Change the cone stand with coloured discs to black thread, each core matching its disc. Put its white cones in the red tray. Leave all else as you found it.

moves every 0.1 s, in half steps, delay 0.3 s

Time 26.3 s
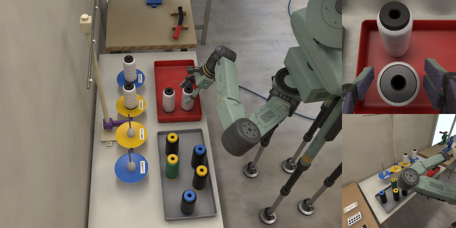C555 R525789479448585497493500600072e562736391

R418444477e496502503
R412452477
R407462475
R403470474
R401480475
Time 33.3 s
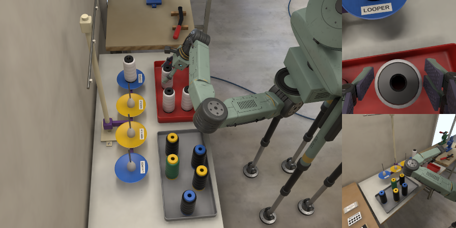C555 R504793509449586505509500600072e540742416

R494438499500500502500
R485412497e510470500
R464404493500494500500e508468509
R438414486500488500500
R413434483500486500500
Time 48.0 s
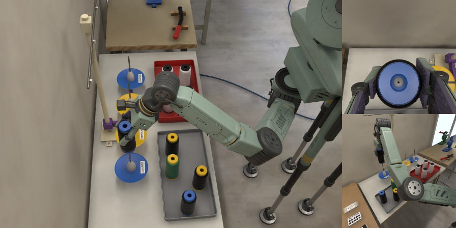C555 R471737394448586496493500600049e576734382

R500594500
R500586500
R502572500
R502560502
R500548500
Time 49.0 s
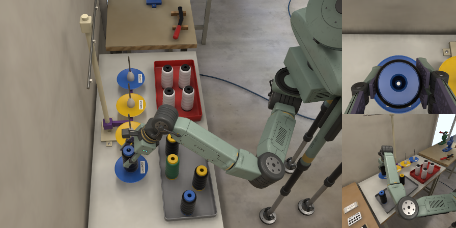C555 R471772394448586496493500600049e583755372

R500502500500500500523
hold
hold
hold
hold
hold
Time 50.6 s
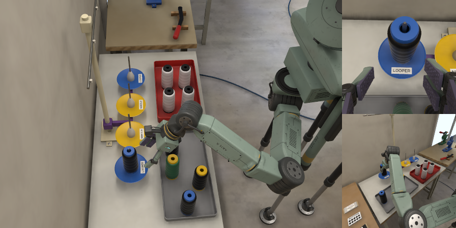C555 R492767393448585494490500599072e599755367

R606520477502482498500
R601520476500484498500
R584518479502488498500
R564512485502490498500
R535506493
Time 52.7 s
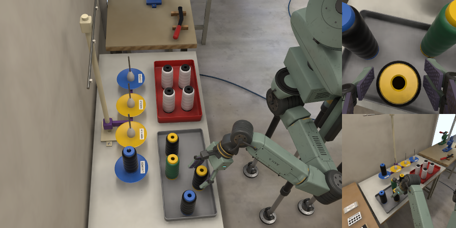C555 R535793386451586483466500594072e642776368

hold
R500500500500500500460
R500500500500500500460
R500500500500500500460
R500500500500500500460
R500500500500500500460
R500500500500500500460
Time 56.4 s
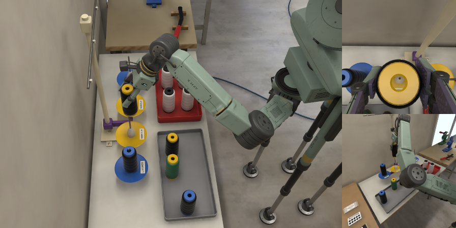C555 R471734429449586496492500600050e570725391

hold
R500516500
R500536500e496522489
R500560498
R500580500
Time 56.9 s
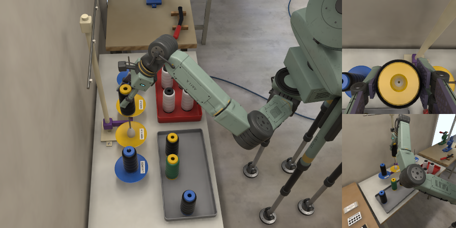C555 R469735429448585496493500600050e569726391

R500592500
R500592500
R502584500
R502576500502500498500
R500560500
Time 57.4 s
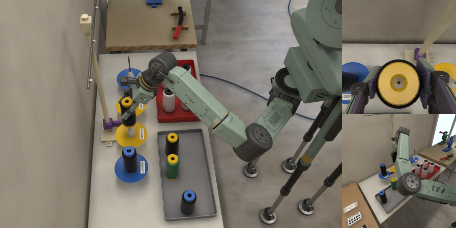C555 R469754429448585496493500600050e570735385

R500548500
R502534500
R502522500
R500510500
hold
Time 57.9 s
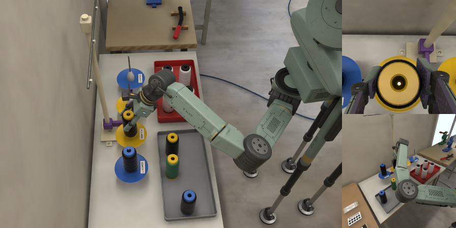C555 R469771429449586497493500600050e571743381

hold
R500502500500500500522
hold
hold
hold
hold
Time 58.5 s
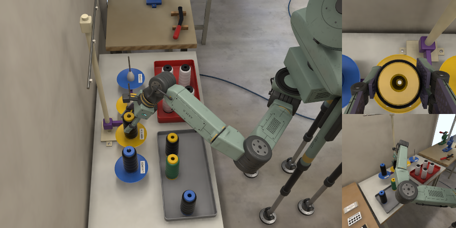C555 R469773429449586496493500600050e571745381

hold
R504492501
R515476501
R529462500
R545454499
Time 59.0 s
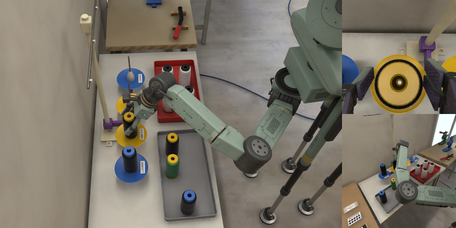C555 R469774429449586496493500600072e571745381

R565464497
R584480494500498500500e554498473
R595500487500496498500
R598514483500496498500
R593528476500496498500
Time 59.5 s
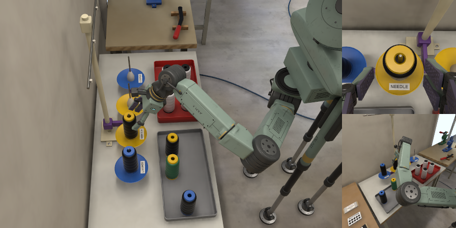C555 R479765429448585496493500600072e578740378

R581538468500496500500
R563538467502496498500
R542528473
R521518484500498498500
R509508492
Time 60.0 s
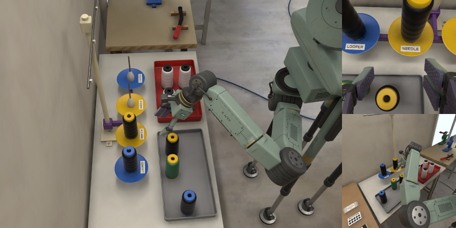C555 R503769424448585494489500599072e597745369

R502502498
hold
hold
R500518500
R502538500
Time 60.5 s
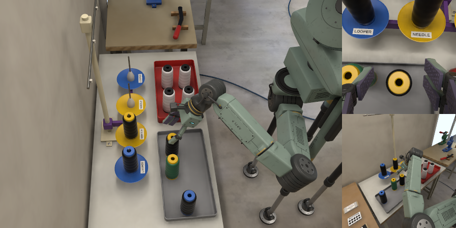C555 R509773420449585493488500599072e604749367

R502558500
R500570500
R500566500
R500556500
R500538500
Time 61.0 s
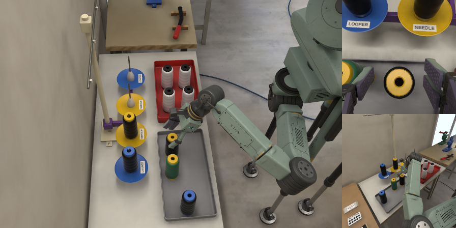C555 R509782420449586493487500599072e605752366

R502522500
R502512500
hold
hold
hold
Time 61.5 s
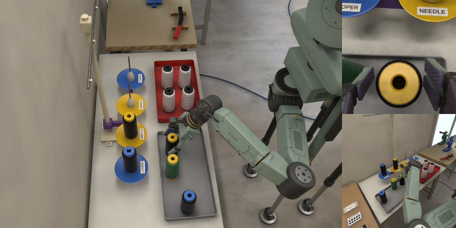C555 R509793420449586493487500599072e606759365

R500500500500500500460
R500500500500500500460
R500500500500500500460
R500500500500500500460
R500500500500500500460
R500500500500500500460
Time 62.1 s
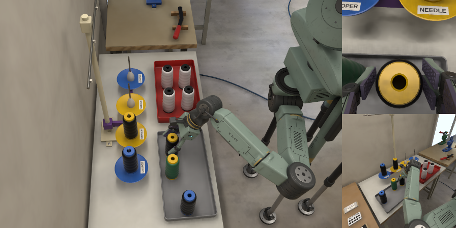C555 R509794420449586493487500599065e607759365

R500500500500500500490
R500500500500500500490
R498488500500500500490
R498468502
R492442510
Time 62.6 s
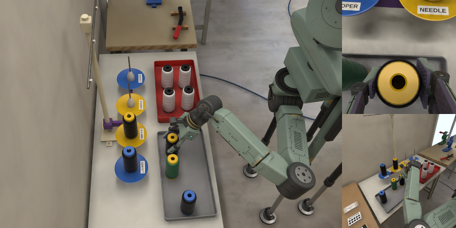C555 R509794420449586493487500599050e606759365

R478418523
R465406538500502500500
R458406545
R454414548
R451414552500502502500
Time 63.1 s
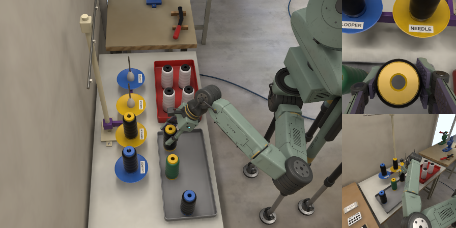C555 R506780423449586494488500599049e602752367

R452418554
R450418555500504502500e434452550
R448424555e435456554
R446426558500502502500e426470557
R445430560500502502500e421480565
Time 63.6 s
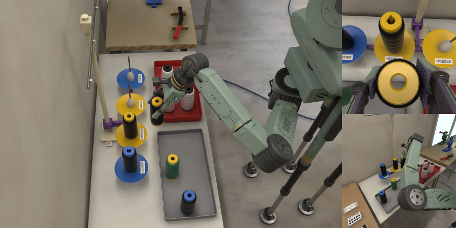C555 R493757437449586495489500599049e584736377

R441436563e428476571
R436444568498502502500
R435454572498502502500
R445476562500502502500e442498568
R459496543500502502500e452520544
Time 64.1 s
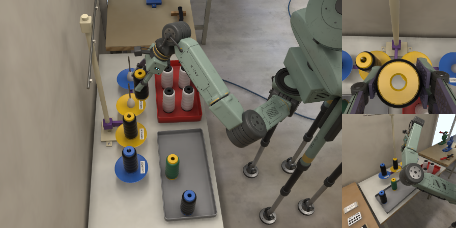C555 R480740451449586496492499600049e565727393

R474508525
R490506510
hold
hold
R500516500
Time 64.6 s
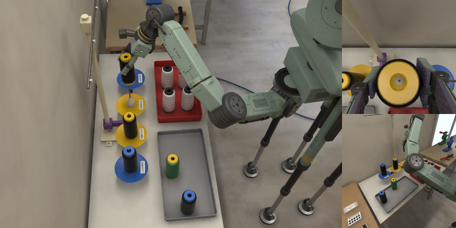C555 R467735465449586496493500600049e552726409

R500534500
R498562500
R500582500
R500592500
R502592500
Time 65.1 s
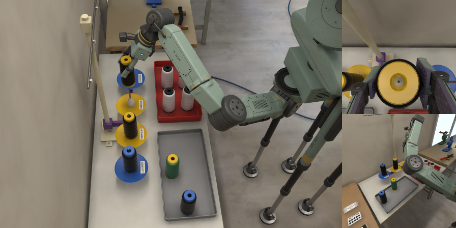C555 R466740465448585496493500600049e551728408

R500584500
R500576500
R500560500
R502548500e496532491
R502532500e497522495
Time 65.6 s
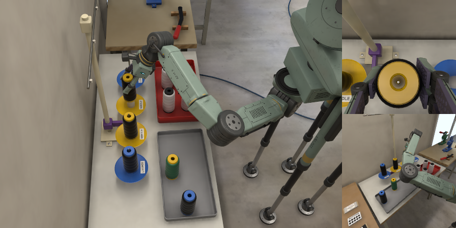C555 R466761465448586496493500600049e551738401

R500522500
R500508500
hold
R500500500
hold
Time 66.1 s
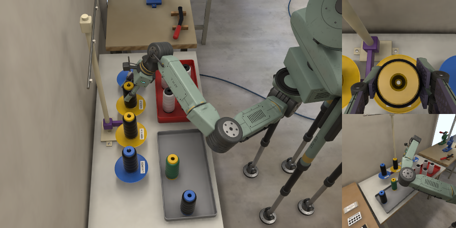C555 R466773465448586496493500600049e551745398

R500502500500500500522
hold
hold
hold
hold
hold
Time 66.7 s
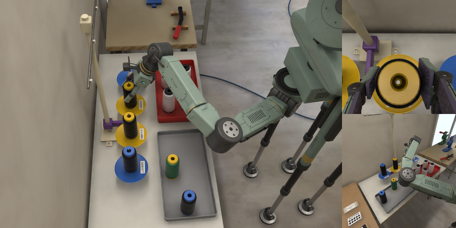C555 R466774465448586496493500600055e551745398

R502496500
R513480502
R525460501
R537440501
R548428495
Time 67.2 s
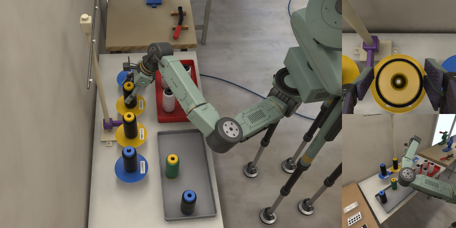C555 R467773465448586497493500600072e551745398

R554436473500496500500
R557452448500494500500
R557474426500494498500
R554488412500492498500e560514443
R551500406500490498500
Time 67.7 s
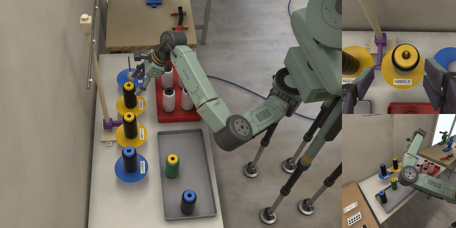C555 R479757462448585496492500600072e557737396

R549506405500490498500
R546510401500490498500
R542512402500490500500
R542516402500488500500
R542518402500488498500e590510462
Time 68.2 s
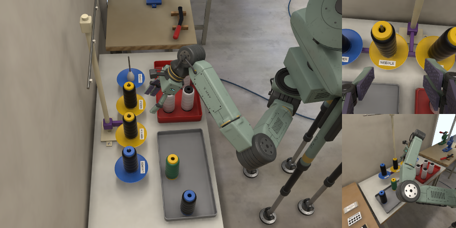C555 R493755438449585492484500599072e574740381

R540520402500488498500e592502470
R540520402500488498500
R538522405500488498500
R536522403500488500500
R536524403500490500500
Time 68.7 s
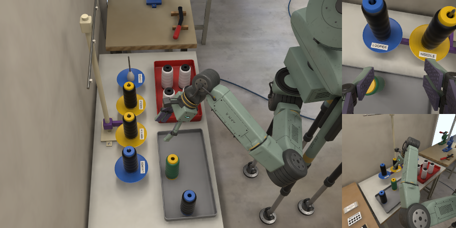C555 R504760412450585487474500597072e596745370

R538524403500490500500
R538526403498490498500
R536526405498490498500
R534528406500492500500
R532526414500494500500e545536501
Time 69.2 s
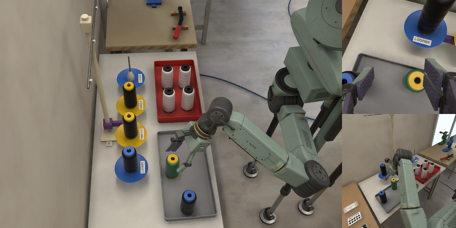C555 R514766386451585482465499594072e616755365

R525522432e533530502
R517514454498496500500e521516502
R509506476e512508498
R503504493
hold
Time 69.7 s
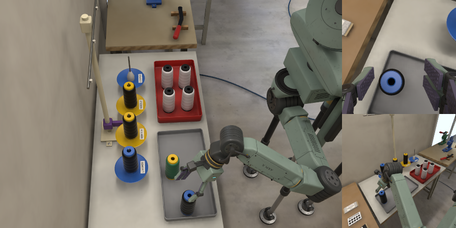C555 R522773364452586480460500592072e629764365

hold
R500516502
R500536502
R500560500
R500570500
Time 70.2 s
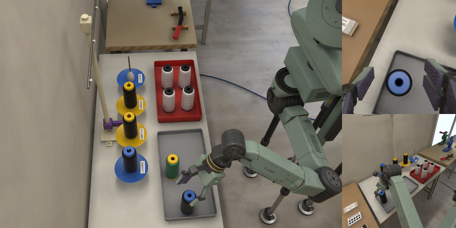C555 R523773362452585478459500591072e630765365

R500566500
R500554500
R500538500
R500522500
R502510500
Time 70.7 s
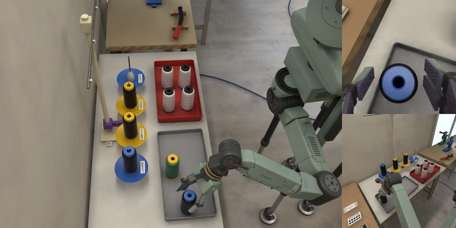C555 R523789362453585478459500591072e633774366

hold
R500500500
hold
R500500500502500500460
R500500500502500500460
R500500500500500500460
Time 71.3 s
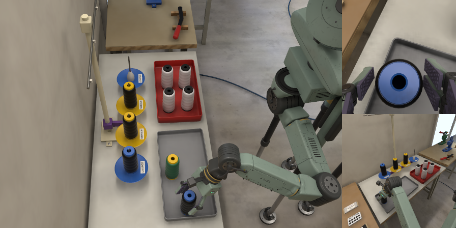C555 R523794362452585478459500591072e635777366

R500500500500500498460
R500500500500500500460
R500500500500500500460
R500500500500500500490
R500500500500500500490
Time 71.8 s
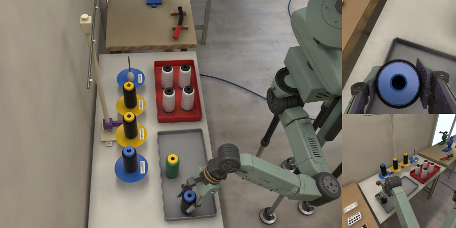C555 R523794362453586479459500591050e634777366

R500496500500500500490
R500476500
R500448500
R498420502
R496400509498502500500
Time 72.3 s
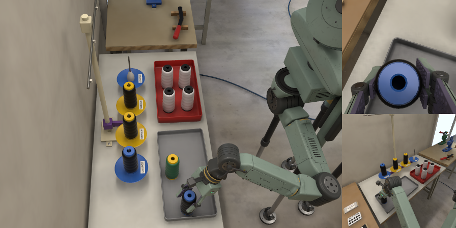C555 R523793362453586479459500591049e634777366

R488400531498504500500
R478408551500504500500
R469422571500504500500
R465436580500506500500
R462444589500508502500
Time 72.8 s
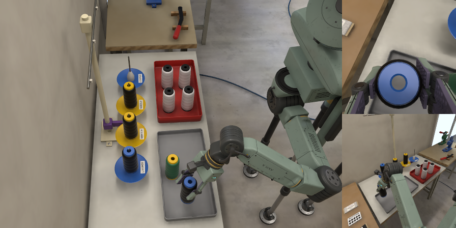C555 R521770367452586479460500592049e629763365

R461450591500508502500
R458456596500508500500e429456514
R458462596500508500500
R458466598500508500500
R460466598500508502500
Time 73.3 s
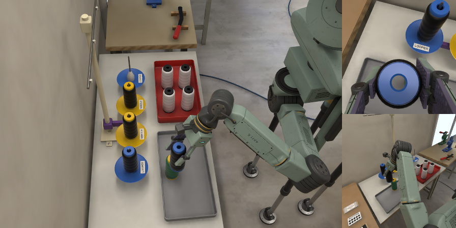C555 R513755387451585482465500594049e614748366

R459470600502510502500
R458474598502510500500
R459476600500510500500
R459478600500510502500
R457478602500508502500e428470549
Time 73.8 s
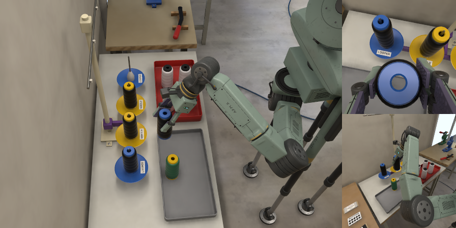C555 R500745416450586487473500596049e595736373

R457480600500508500500
R457482600500510500500
R459482602500510502500e433478562
R459482602500508502500e421500566
R459486600500508502500e424504570
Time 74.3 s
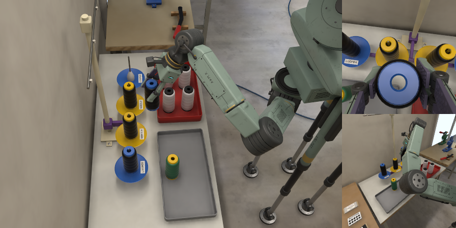C555 R490740440450586490480500598049e576726386

R457488600500508502500
R457488602500508502500
R457488602500508502500e443500585
R457492602500508502500e439514592
R459496600500506502500e451508591
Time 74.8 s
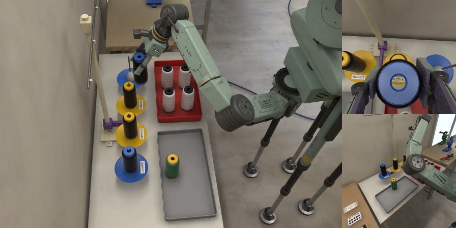C555 R477736470449586494488500599049e557723405

R460496596500504502500e465498591
R468496576500504502500
R478500553
R487500525
hold
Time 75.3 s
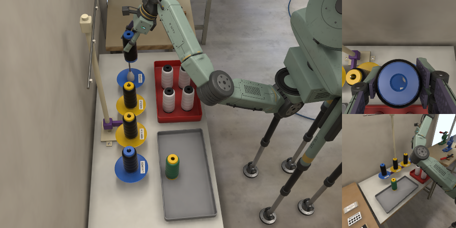C555 R467734494449586497493500600049e543723430

R500498500
hold
R500502500
R500516500
R500534500
